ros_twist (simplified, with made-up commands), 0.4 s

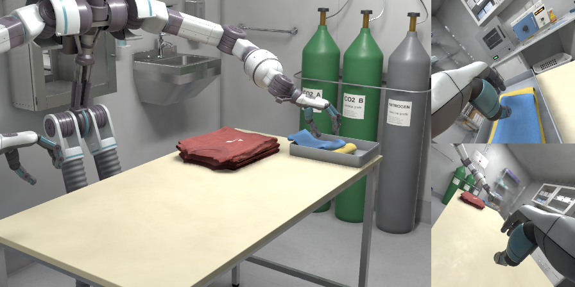R 577 -609 183, 18 46 -87, 30 81 50, 60, tips 21 18 153, 30 98 155, 6 98 155. L 793 540 101, 36 15 -92, -84 -36 -39, 46, tips 21 -25 153, 30 -91 155, 6 -91 155. Base. Camera 2035 -1506 764, -64 71 -29, 74 67 0

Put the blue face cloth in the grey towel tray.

right_twist: {linear: {x: 0.000, y: 0.000, z: 0.000}, angular: {x: 0.00, y: 0.00, z: 0.00}}
right_gripper: {position: 0.060}
right_thumb: {thumb_x: 0.000, thumb_y: 0.000, thumb_z: 0.000}
right_index: {index_x: 0.000, index_y: 0.000, index_z: 0.000}
right_middle: {middle_x: 0.000, middle_y: 0.000, middle_z: 0.000}
left_twist: {linear: {x: -0.023, y: 0.000, z: 0.057}, angular: {x: 0.02, y: -0.02, z: -0.08}}
left_gripper: {position: 0.047}
left_thumb: {thumb_x: 0.000, thumb_y: 0.000, thumb_z: 0.000}
left_index: {index_x: 0.000, index_y: 0.000, index_z: 0.000}
left_middle: {middle_x: 0.000, middle_y: 0.000, middle_z: 0.000}
cmd_vel: {linear: {x: 0.000, y: 0.000}, angular: {z: 0.000}}
